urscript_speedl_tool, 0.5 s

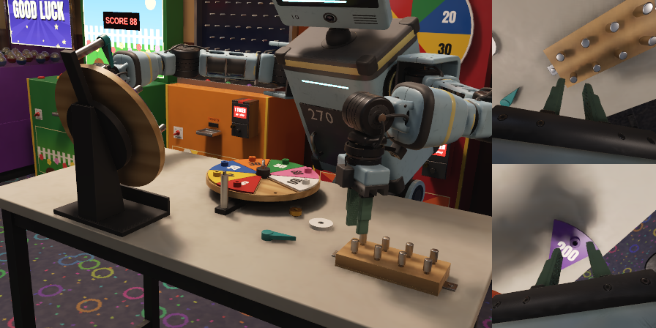R -405 402 1504, 0 100 1, -94 0 -34, 40. L 218 376 894, 0 100 0, 28 0 -96, 30. Base. Camera 1304, 1 29 96, 100 -3 0

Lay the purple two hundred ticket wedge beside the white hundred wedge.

speedl(in_tool([-0.005, 0.003, 0.030, -0.01, 0.01, 0.00]), a=5) # right
rq_move(163) # right
speedl(in_tool([0.000, 0.000, 0.000, 0.00, 0.00, 0.00]), a=5) # left
rq_move(186) # left
set_base([0.000, 0.000, 0.000])
